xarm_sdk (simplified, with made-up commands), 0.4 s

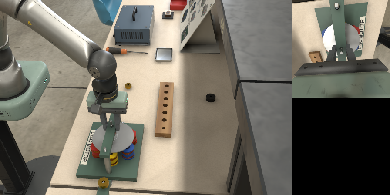R 527 -275 118, 0 0 -100, -100 0 0, 28. Camera 726 -932 782, -10 76 -64, 99 10 -4
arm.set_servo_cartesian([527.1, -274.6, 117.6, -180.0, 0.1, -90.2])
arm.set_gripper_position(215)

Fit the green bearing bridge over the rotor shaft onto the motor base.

arm.set_servo_cartesian([527.1, -274.7, 116.6, -179.9, 0.1, -90.2])
arm.set_gripper_position(330)
